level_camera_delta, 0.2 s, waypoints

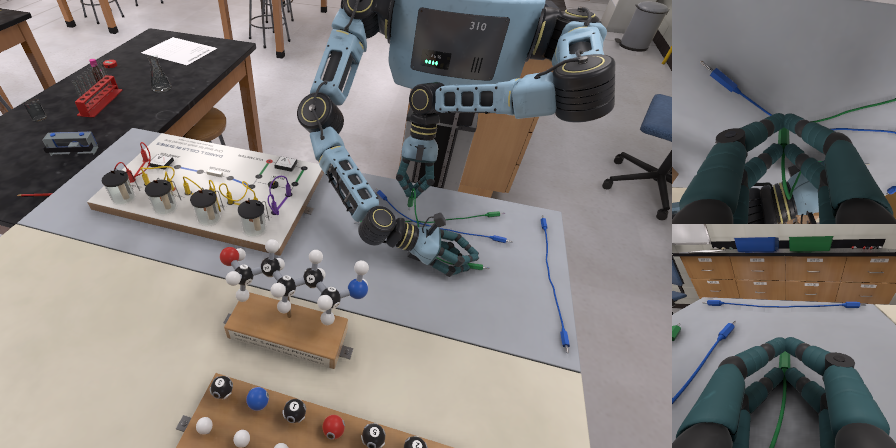R 306 708 609, 94 31 -15, -16 0 -99, 0, tips 19 -4 131, 19 7 131, -19 9 132, -19 -8 132. L 201 664 797, -6 96 -27, 98 0 -21, 0, tips 19 6 130, 19 -5 131, -19 -8 131, -19 8 131. Base. Camera 1585, 1 70 71, 100 -2 0

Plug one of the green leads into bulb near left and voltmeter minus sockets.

R497485500500500500500t500512494i500481490m500478489r500521489 L502500499t500488494i500519489m500521488r500479489 B500500500
